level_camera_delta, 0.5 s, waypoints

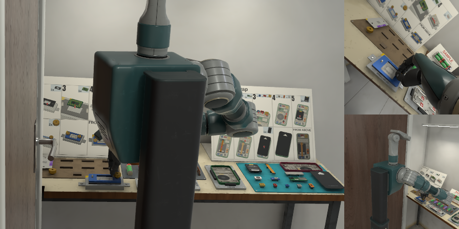R -124 723 1670, -2 100 3, -37 -4 93, 0, tips 26 46 120, 23 55 124, 6 61 126, -10 43 56, -22 42 51. Base. Camera 768, 3 29 96, 100 -9 0

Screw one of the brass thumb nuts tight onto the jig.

R506503500499473498539t485470504i501515501m501510499r500498508l501498507 B500500499
